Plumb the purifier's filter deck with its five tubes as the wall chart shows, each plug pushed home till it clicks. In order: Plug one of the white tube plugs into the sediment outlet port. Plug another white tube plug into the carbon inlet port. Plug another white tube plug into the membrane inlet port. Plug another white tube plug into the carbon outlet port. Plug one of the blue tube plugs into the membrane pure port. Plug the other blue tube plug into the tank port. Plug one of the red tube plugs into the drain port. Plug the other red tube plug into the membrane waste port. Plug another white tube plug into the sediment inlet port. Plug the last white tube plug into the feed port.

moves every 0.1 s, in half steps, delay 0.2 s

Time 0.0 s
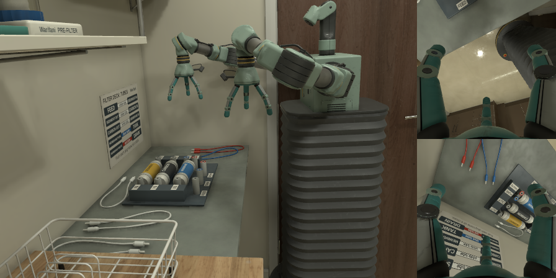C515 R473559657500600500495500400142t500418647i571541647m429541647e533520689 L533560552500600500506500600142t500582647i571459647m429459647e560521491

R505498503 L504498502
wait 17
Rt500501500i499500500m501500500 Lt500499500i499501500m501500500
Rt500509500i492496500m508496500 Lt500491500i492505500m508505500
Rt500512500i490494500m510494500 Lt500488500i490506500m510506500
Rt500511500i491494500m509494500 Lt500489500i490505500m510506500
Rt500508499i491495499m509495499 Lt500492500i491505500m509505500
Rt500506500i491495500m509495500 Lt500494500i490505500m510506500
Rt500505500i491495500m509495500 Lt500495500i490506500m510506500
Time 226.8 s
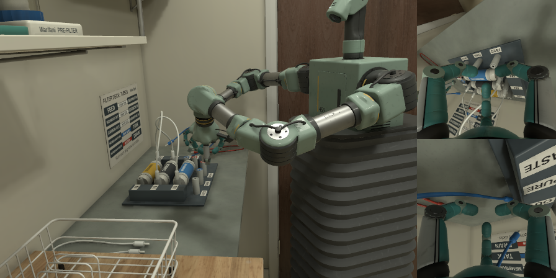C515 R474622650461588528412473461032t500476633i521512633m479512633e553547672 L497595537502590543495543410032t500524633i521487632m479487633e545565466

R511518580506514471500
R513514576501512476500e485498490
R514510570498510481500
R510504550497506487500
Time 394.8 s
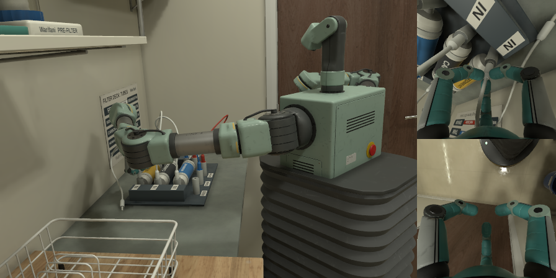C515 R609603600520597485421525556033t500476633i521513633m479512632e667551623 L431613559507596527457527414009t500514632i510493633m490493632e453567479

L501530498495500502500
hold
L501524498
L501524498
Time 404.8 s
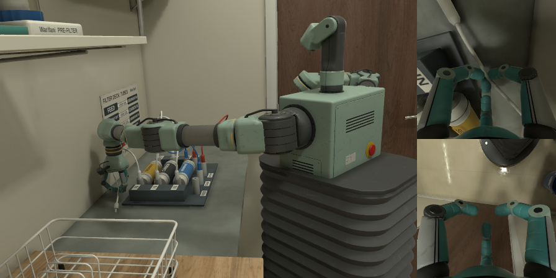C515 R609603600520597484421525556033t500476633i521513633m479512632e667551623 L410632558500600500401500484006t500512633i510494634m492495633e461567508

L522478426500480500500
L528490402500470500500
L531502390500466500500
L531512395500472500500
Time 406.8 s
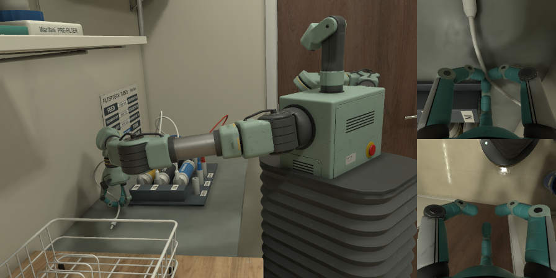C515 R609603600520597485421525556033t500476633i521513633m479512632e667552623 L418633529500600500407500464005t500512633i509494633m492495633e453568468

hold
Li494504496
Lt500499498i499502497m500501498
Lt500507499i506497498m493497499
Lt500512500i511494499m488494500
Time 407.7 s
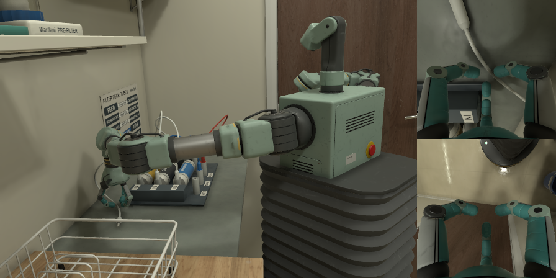C515 R609603600520597484421525556033t500476633i521513633m479512632e667552623 L417633530500600500407500464029t500524633i519489632m481489633e453568468

L503494499
L502488496t500499500
L502478496
L501464489
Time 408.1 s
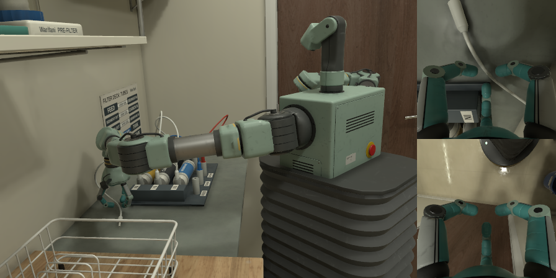C515 R609603600520597484421525556033t500476633i521513633m479512632e667552623 L418633530500600500407500464033t500525632i521488633m479488633e453568468

L500452482
L499444475
L498442470
L499456475
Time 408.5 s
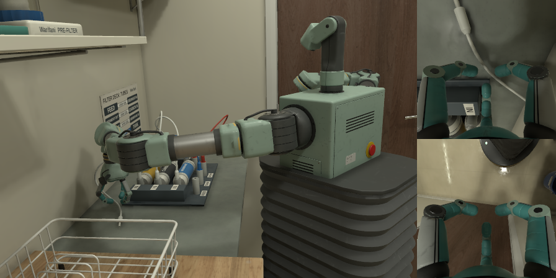C515 R609603600520597484421525556033t500476633i521513633m479512632e667552623 L417628528500600500407500464032t500524632i521488633m479488633e453566467

hold
hold
hold
hold
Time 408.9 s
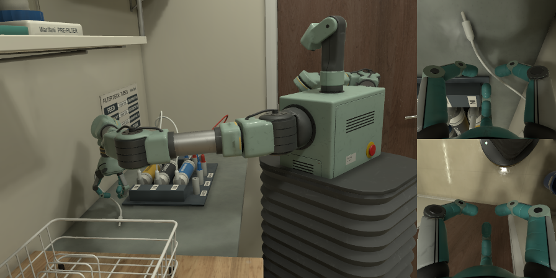C515 R609603600520597485421525556033t500476633i521513633m479512632e667551623 L417622525500600501407500464032t500524632i521488633m479488633e453562463

L502494496496492498500
L504492493492482498500
L507492490487470498500
L508494488484462496500
L509494487481456497500
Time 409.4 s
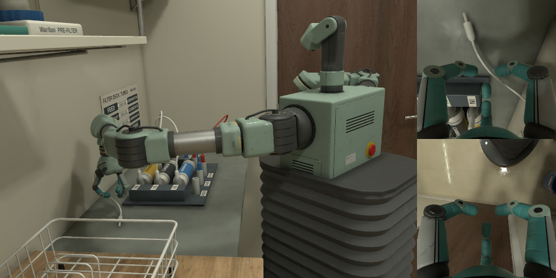C515 R609603600520597484421525556033t500476633i521513633m479512632e667552623 L417621524500600499408500461032t500524632i521488633m479488633e453562464

L509496482479452498500
L510496480478452500500
L511500479478452500500
L510500476477452502500
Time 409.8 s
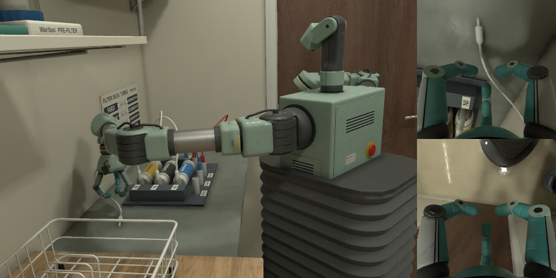C515 R609603600520597485421525556033t500476633i521513633m479512632e667552623 L418621522504599489421496439032t500524632i521488633m479488633e453561468

L511500474477452502500
L511500474476454503500
L513502475476454503500
L513504475475454505500
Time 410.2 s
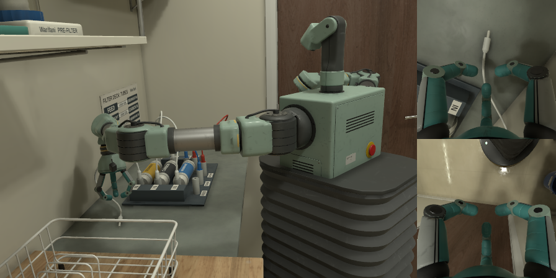C515 R609603600520597485421525556033t500476633i521513633m479512632e667552623 L419621518507598479437488424032t500524632i521488633m479488633e453560470

L514504473474454507500
L513506475475456510500
L513506475474456511500
L512508477474456511500e501496525
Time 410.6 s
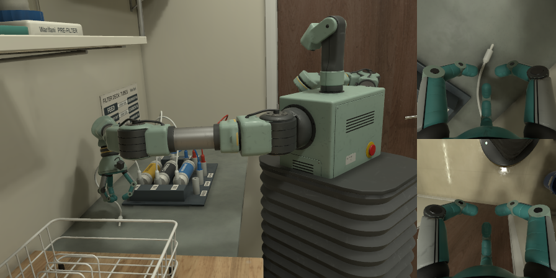C515 R609603600520597485421525556033t500476633i521513633m479512632e667552623 L421622514511594469458476413032t500524632i521488633m479488633e453560473

L512510477474458511500e502494528
L510510480477462511500e501496530
L510512485479468510500e502502528
L509518487485476508500
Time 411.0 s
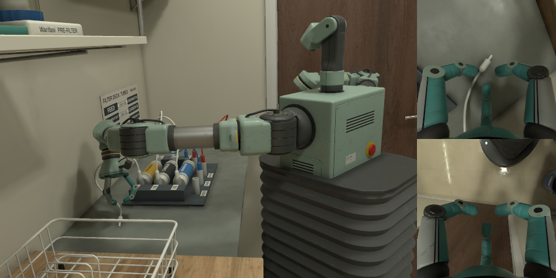C515 R609603600520597484421525556033t500476633i521513633m479512632e667551623 L422623510514590459481461410032t500524632i521488633m479488633e453560476

L510524489490484506500
L508520493494492504500
hold
hold
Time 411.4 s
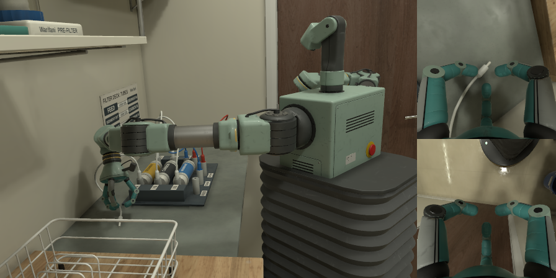C515 R609603600520597484421525556033t500476633i521513633m479512632e667551623 L424626508516586453496452412032t500524632i521488633m479488633e453560478

hold
hold
L499510493498498499500t500497500i497502500m503502500
L496522487498496499500t500498499i496502498m504503498
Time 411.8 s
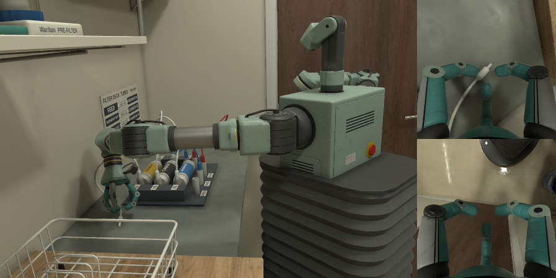C515 R609603600520597485421525556033t500476633i521513633m479512632e667551623 L424628508516586452498451413032t500524632i521488633m479488633e453561479

L495532484496494498500t500498500i497501500m503502500
L497536489t500498499i496502498m504502498
L499534493t500493497i491505495m509505495
L503528499t500499500i499501500m502501499
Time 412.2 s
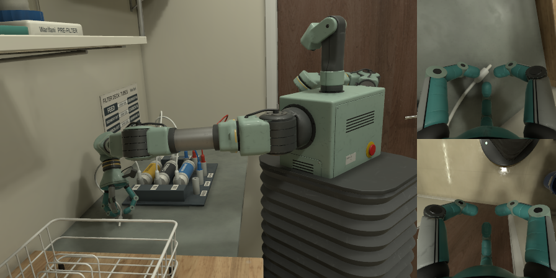C515 R609603600520597485421525556033t500476633i521513633m479512632e667551623 L423631506518585451500450413026t500522632i518489632m482490632e453563479

L503520499t500501502i503499502m497498502
L504512500t500503502i503498503m497498503
L503508499t500499500i498501500m502501500
Lt500494497i492504496m507503497
